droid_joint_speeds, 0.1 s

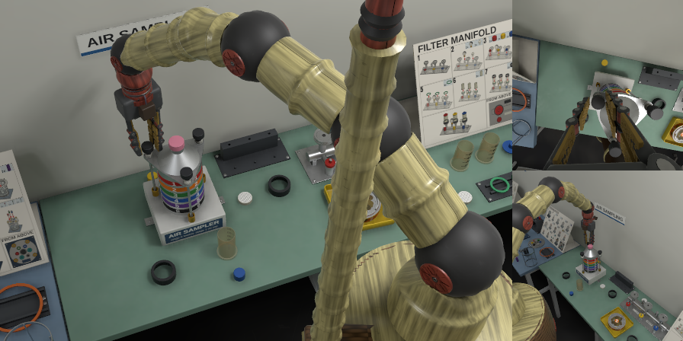R joints -46 55 18 56 0 50 -168, 562 552 257, 0 1 -100, 55 -83 0, 34. Torso joints 464. Base. Camera -508 321 1500, 62 -1 -78, -2 -100 1

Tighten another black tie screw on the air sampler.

[0.00, 0.00, 0.00, 0.00, 0.00, 0.00, 0.00, 0.86, 0.000, 0.000, 0.000, 0.00]
